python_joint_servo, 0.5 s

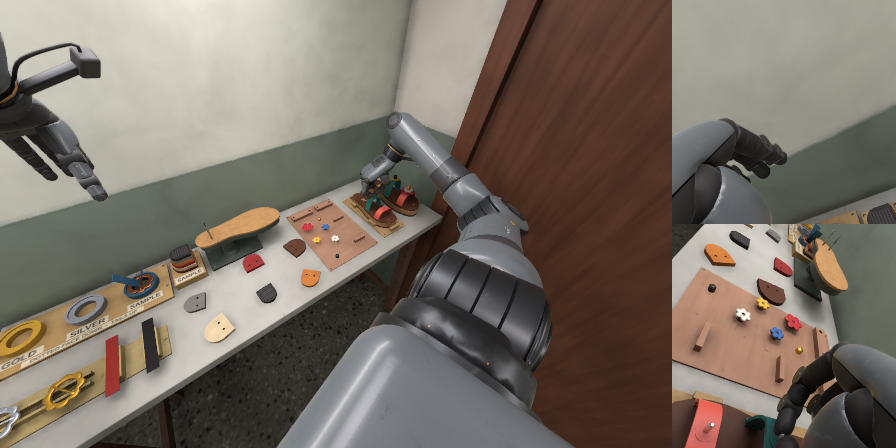R joints -6 69 27 78 99 -95 -73, 402 -616 72, -1 -3 -100, 58 82 -3, 0, tips 17 35 106, 24 50 107, 6 45 63, -14 43 57. L joints 109 40 -71 73 -101 85 -123, 602 -50 340, 0 0 -100, -100 0 0, 96, tips 17 13 122, 29 -106 123, 6 -107 125, -18 -107 121. Torso joints 523. Camera 101 -61 539, 46 -56 -69, -77 -64 0
right.servo_j([-0.111, 1.201, 0.475, 1.359, 1.722, -1.651, -1.268])
right.gripper.move(0.000)
right.move_thumb(0.017, 0.035, 0.106)
right.move_index(0.024, 0.050, 0.107)
right.move_middle(0.006, 0.045, 0.063)
right.move_ring(-0.014, 0.043, 0.057)
left.servo_j([1.896, 0.690, -1.242, 1.266, -1.767, 1.480, -2.149])
left.gripper.move(0.096)
left.move_thumb(0.017, 0.013, 0.122)
left.move_index(0.029, -0.106, 0.123)
left.move_middle(0.006, -0.107, 0.125)
left.move_ring(-0.018, -0.107, 0.121)
torso.move(0.523)

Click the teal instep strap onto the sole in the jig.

right.servo_j([-0.124, 1.239, 0.494, 1.379, 1.763, -1.670, -1.239])
right.gripper.move(0.006)
right.move_thumb(0.017, 0.029, 0.107)
right.move_index(0.025, 0.061, 0.108)
right.move_middle(0.006, 0.044, 0.067)
right.move_ring(-0.014, 0.042, 0.061)
left.servo_j([1.897, 0.689, -1.241, 1.263, -1.766, 1.481, -2.151])
